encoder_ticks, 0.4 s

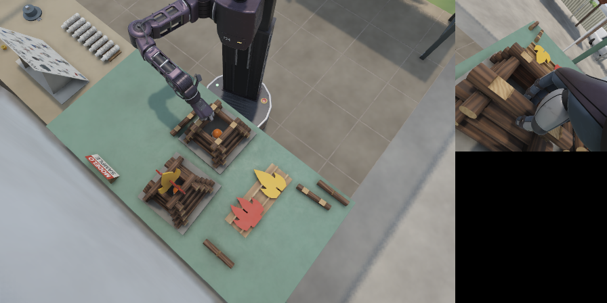R joints 99 33 -101 102 99 -46 -4, 488 17 155, 0 0 -100, 33 94 0, 21, tips 13 19 105, 20 51 105, 5 52 105, -8 35 47, -18 35 42. Torso joints 612. Base. Camera 939 285 1225, -29 -11 -95, -36 93 0
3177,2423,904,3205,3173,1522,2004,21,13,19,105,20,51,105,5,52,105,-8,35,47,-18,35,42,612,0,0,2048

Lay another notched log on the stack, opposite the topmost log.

3164,2405,894,3192,3151,1529,2022,6,15,43,97,18,39,101,5,41,100,-8,36,47,-18,35,42,612,0,0,2048
